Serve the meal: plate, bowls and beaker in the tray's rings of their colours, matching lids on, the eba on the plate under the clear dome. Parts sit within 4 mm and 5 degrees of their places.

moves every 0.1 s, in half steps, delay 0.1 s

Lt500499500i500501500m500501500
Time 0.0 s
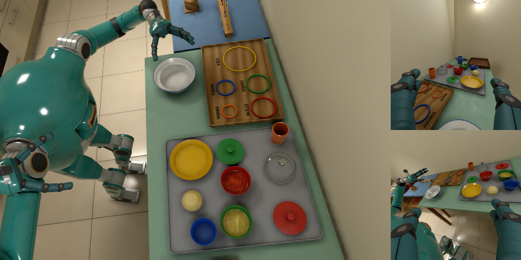C562 R390658312571550549538531413126t500425646i512574647m488574647e357690240 L462679427546507411411506455126t500575645i512426647m488426647e383719508

L498498495503500499500t500491500i500509500m500509500
L497494486508500496500t500488500i500512500m500512500
L494488475513498494500t500489500i500511500m500511500
L490484462518498492500t500492500i500511500m500511500
L489482449526498488500t500494500i500511500m500511500
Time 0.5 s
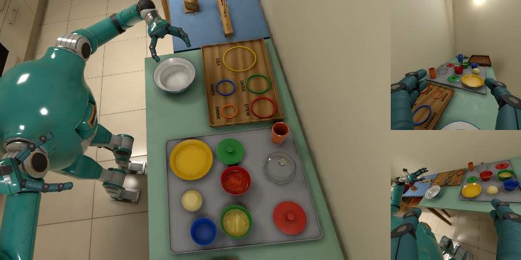C562 R390658312571550549538531413126t500425646i512574647m488574647e357690240 L461677422547513413412513455103t500561646i512441647m488441647e385712511

L487484438531498486500t500494500i500511500m500511500
L484488428535500485500t500494500i500511500m500511500
L483490424535502485500t500493500i500511500m500511500
L486494433530502488500t500492500i500511500m500511500
L488498451522502491500t500492500i500511500m500511500
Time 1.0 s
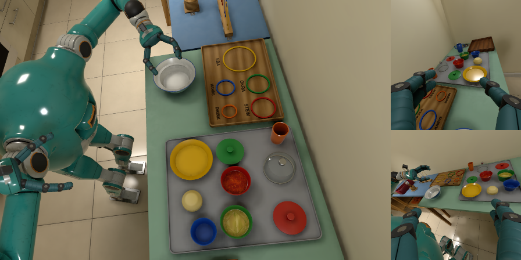C562 R390658312571550549538531413126t500425646i512574647m488574647e357690240 L458674404550533420415537463076t500551646i512458647m488458647e395680514

L490498464517502494500t500491500i500512500m500512500e518420485
L493498468517502495500t500491500i500512500m500512500e534462483
L494498464519502494500t500491500i500512500m500512500e564504470
L492498452522504493500t500489500i500513500m500513500e596536452
L488498445524506492500t500488500i500506500m500506500e612538428
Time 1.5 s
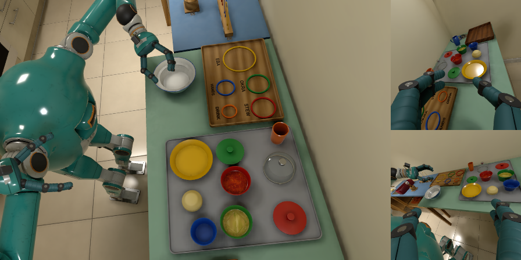C562 R390658312571550549538531413126t500425646i512574647m488574647e357690240 L456674394551544426417548472045t500537646i512475647m488475647e409673506

L485500437529506491500t500487499i500505499m500505499e614518410
L484498428534508489500t500487499e610488393
L482506427538510490500t500492498i500509498m500509498e596474388
L482516432537512492500t500497500i500501500m500501500
L485526441536514494500t500494498i500503499m500503499
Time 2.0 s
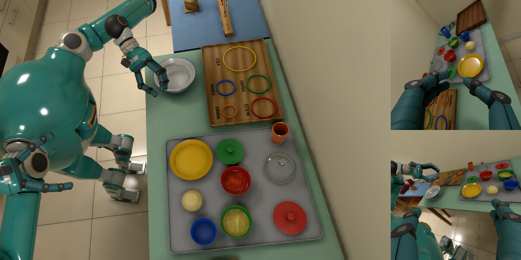C562 R390658312571550549538531413126t500425646i512574647m488574647e357690239 L452677376549561438419559495021t500522645i512483646m488483646e436671480

L488538453536514494500t500486495i500508497m500508497
L492552463534516495500t500498500i500501500m500501500
L495564473533516497500t500504503i500496502m500496502
L495572479534518500500t500507503
L496576482533518502500
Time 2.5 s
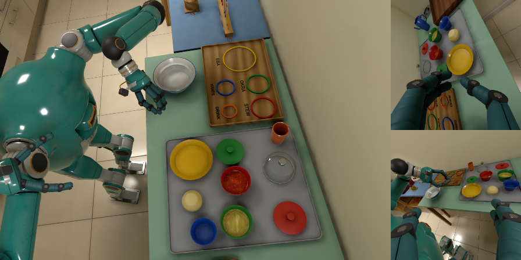C562 R390658312571550549538531413126t500425646i512574647m488574647e357690240 L449692367542578454423558527019t500519645i512483646m488483646e444670462

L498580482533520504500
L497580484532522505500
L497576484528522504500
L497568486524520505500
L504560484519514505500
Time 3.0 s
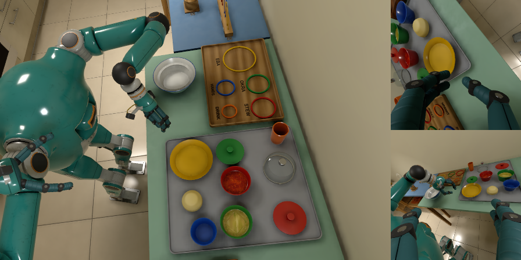C562 R390658312571550549538531413126t500425646i512574647m488574647e357690240 L448713363532590470429544555021t500520645i512481647m488481647e447676452

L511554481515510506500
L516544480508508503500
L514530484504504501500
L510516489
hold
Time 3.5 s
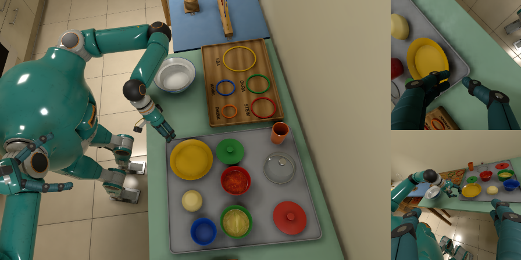C562 R390658312571550549538531413126t500425646i512574647m488574647e357690240 L452723359528593476431537562021t500520645i512481647m488481647e447680446

hold
L500500500
L507506494
L516516487498500499500
L525528479
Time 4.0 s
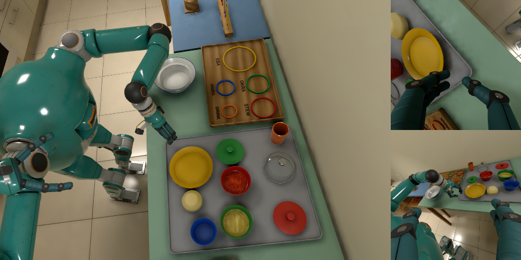C562 R390658312571550549538531413126t500425646i512574647m488574647e357690240 L453725358528593475431537562021t500520645i512481647m488481647e447681445

L531536473
L531534473
L525530477
L519524483
L513520488t500496500i500501500m500504500
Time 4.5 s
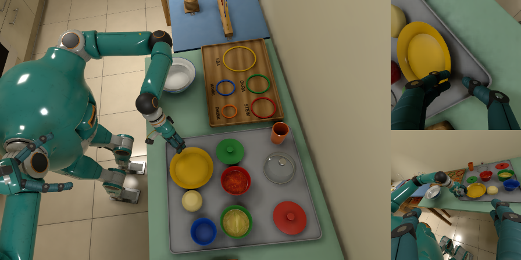C562 R389658312571550549538531413126t500425646i512574647m488574647e357690240 L461732352528592475431538562021t500520645i512480647m488484646e448685440

L507518494i500501500
L501516498t500496501m500501502
L497514503t500496500m500500502
L494514504t500496500i500502499m500501502
L493514506501498503500t500495500m500502501
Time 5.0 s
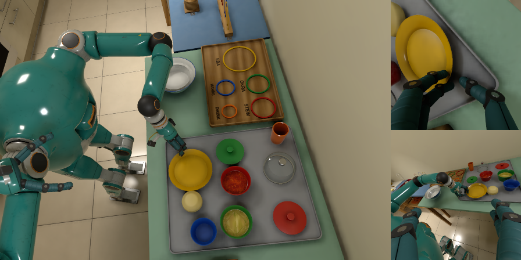C562 R390658312571550549538531413126t500425646i512574647m488574647e357690240 L461733351529592474432539562013t500514645i512476647m488490646e447686440

L493514506t500496500i500503499m500503500
Lt500497500i500502499m500505500
Lt500497500i500502499
Lt500497501i500502499
Lt500499500i500504499m500501499
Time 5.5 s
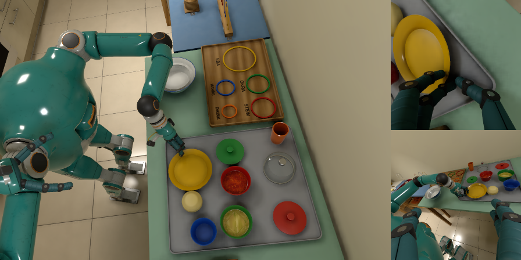C562 R390658312571550549538531413126t500425646i512574647m488574647e357690240 L460734351529592474431539561005t500506644i512472646m488496646e447687441

Lt500499499i500506499m500503498
hold
Lt500499499
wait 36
L505502498m500501499
L508498495t500503500i500507500m500498500
L506498496t500510501i500507500m500490501
L503498499t500514502i500506501m500485502
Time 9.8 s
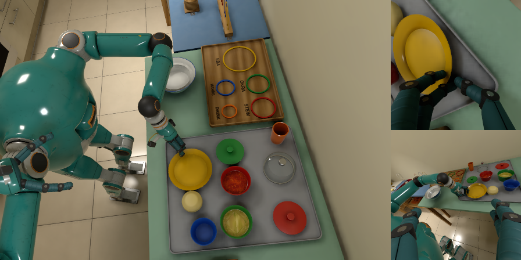C562 R390658312571550549538531413126t500425646i512574647m488574647e357690240 L461734351528592474431538561003t500506644i512475646m488496645e447687440

Lm500484502
Lt500510501i500507499m500484502
L493498506t500509501i500508498m500486502
L487490512t500509502i500509498m500486503
L480478520t500507502i500510498m500487503
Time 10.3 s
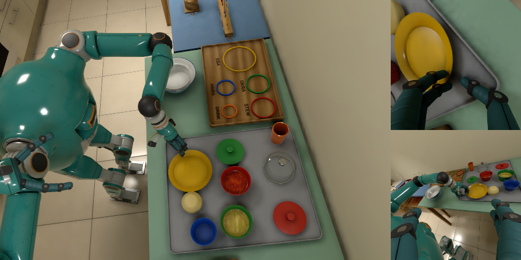C562 R390658312571550549538531413126t500425646i512574647m488574647e357690240 L461733351528593475431538561022t500519644i512475648m488485645e447686441

L474468525t500503501i500512497m500487503
L471464526t500498500i500513497m500488503
L472466524t500496499i500514496m500489502
L478472520i500514496
L484482513t500498500i500515496m500489503
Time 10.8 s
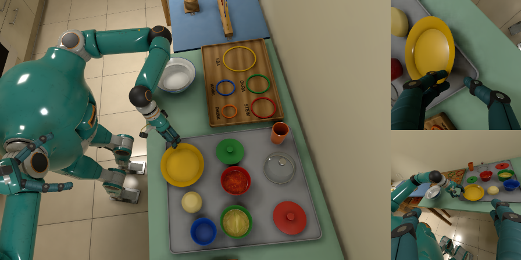C562 R390658312571550549538531413126t500425646i512574647m488574647e357690240 L454725357528593475430538561026t500522645i512476648m488481646e447681446

L493492506i500515495
Li500516495
Li500516495
Li500517494
L498500499
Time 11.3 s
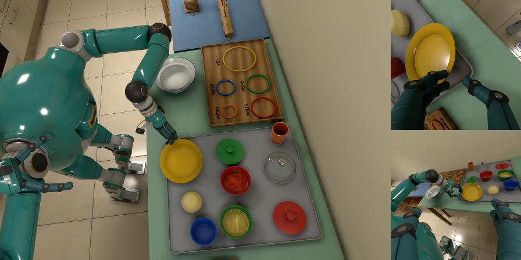C562 R390658312571550549538531413126t500425646i512574647m488574647e357690240 L453723359528593475430538561024t500520646i512478648m488481647e447681446

Li500517494m500488502
Li500517494
Li500517494
Li500518494
L500500500
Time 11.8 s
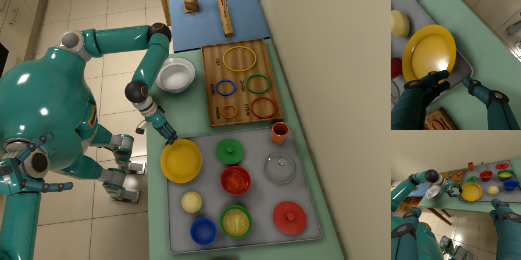C562 R390658312571550549538531413126t500425646i512574647m488574647e357690240 L453723358528593475430538561023t500520646i512479647m488482646e447681446

L507494505501502498500m500487503
L516488508501504498500i500518493m500486503
L527482512502504501500
L534482517502504501500
L533486514m500487502
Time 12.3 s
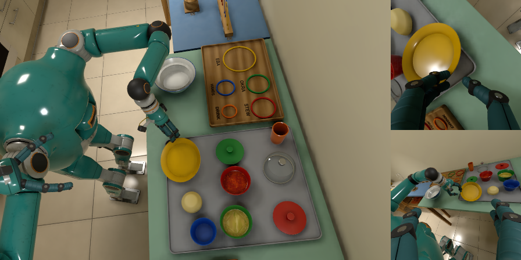C562 R390658312571550549538531413126t500425646i512574647m488574647e357690240 L457721360528593475431537562021t500520646i512484645m488480647e447679449

L525494507501502498500i500511496
L520506497i500509497m500491501
L519516488i500507498
L514520484500502500500i500505499m500494501
L509516486i500502499m500496501
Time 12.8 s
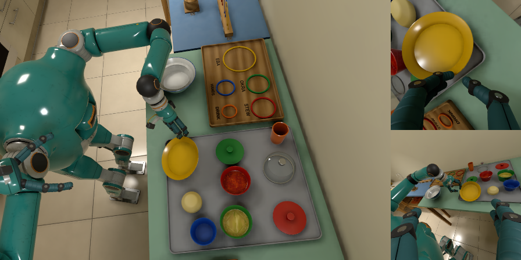C562 R390658312571550549538531413126t500425646i512574647m488574647e357690240 L464721361528593475432538563021t500520646i512489644m488475648e447680449

L503510492i500501500m500498501
Li500499500m500501500
L498502499i500494502m500506499
Li500492503m500508498
Li500493502
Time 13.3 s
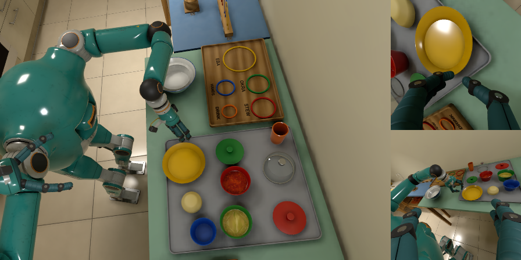C562 R390658312571550549538531413126t500425646i512574647m488574647e357690240 L465723359528593475433538564022t500520646i512487645m488476648e447680448

L493498502500504500500
L482494502500510500500
L468494505500516500500
L457498506502520501500
L455500507502520501500
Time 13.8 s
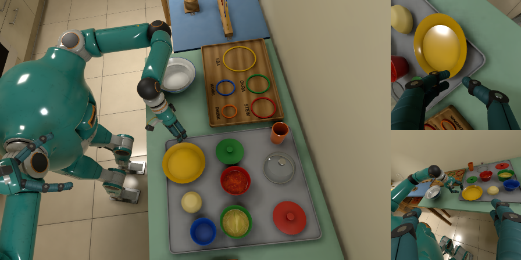C562 R390658312571550549538531413126t500425646i512574647m488574647e357690240 L460722360525593472438538569022t500520646i512481646m488480647e447680450

L457502506500520500500
L466504505500516500500
L477504504499510502500
L489502502499506502500
hold
